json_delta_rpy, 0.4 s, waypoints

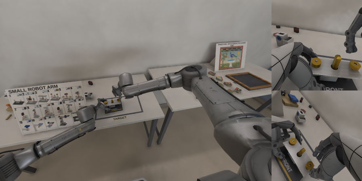R 686 8 108, 0 0 -100, 89 46 0, 33, tips 14 26 134, 25 75 135, 7 75 135, -11 43 72. L 681 101 31, 26 -62 -74, -94 -34 -4, 64, tips 12 -11 134, 26 -91 135, 7 -91 135, -11 -44 71. Base. Camera 135 -17 638, 74 -15 -66, -20 -98 0

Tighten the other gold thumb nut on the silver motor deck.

{"right": {"position": {"x": 0.8, "y": 0.0, "z": -15.7}, "rotation": {"roll": 0.3, "pitch": -0.1, "yaw": 13.4}, "thumb": {"thumb_x": 0.1, "thumb_y": 0.0, "thumb_z": 0.4}, "index": {"index_x": 0.0, "index_y": 0.5, "index_z": 0.2}, "middle": {"middle_x": 0.0, "middle_y": -0.3, "middle_z": -0.4}, "ring": {"ring_x": 0.0, "ring_y": 0.0, "ring_z": 0.1}}, "left": {"position": {"x": 0.2, "y": 0.1, "z": -9.8}, "rotation": {"roll": 0.4, "pitch": -0.4, "yaw": -0.3}, "grip": 0.64, "thumb": {"thumb_x": 0.0, "thumb_y": 1.0, "thumb_z": 0.8}, "index": {"index_x": 0.0, "index_y": -0.1, "index_z": 0.0}, "middle": {"middle_x": -1.0, "middle_y": -2.9, "middle_z": 0.9}, "ring": {"ring_x": 0.0, "ring_y": 0.0, "ring_z": 0.1}}, "base": {"forward": -0.3, "left": -0.5, "turn_left": 0.0}}
